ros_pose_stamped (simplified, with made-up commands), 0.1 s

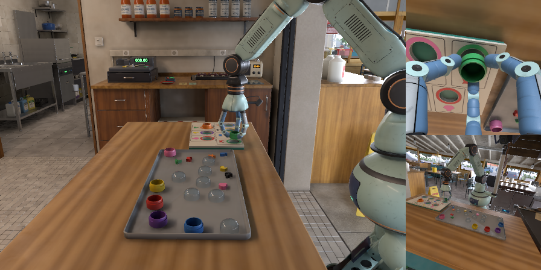R 481 -82 51, 0 0 -100, 0 100 0, 35, tips 0 -26 146, 22 13 146, -22 13 146. Base. Camera 177 991 389, 36 -89 -30, -93 -37 -1
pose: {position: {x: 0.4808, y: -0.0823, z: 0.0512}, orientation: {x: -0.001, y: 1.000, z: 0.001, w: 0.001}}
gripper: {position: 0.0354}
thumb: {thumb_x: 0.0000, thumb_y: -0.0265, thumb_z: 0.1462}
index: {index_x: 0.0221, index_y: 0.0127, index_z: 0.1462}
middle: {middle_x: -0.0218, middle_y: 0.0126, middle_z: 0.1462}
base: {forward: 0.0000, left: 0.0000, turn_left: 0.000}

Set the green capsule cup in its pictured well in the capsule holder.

pose: {position: {x: 0.4817, y: -0.0819, z: 0.0472}, orientation: {x: 0.000, y: 1.000, z: 0.001, w: 0.002}}
gripper: {position: 0.0210}
thumb: {thumb_x: 0.0000, thumb_y: -0.0199, thumb_z: 0.1439}
index: {index_x: 0.0131, index_y: 0.0075, index_z: 0.1429}
middle: {middle_x: -0.0128, middle_y: 0.0074, middle_z: 0.1429}
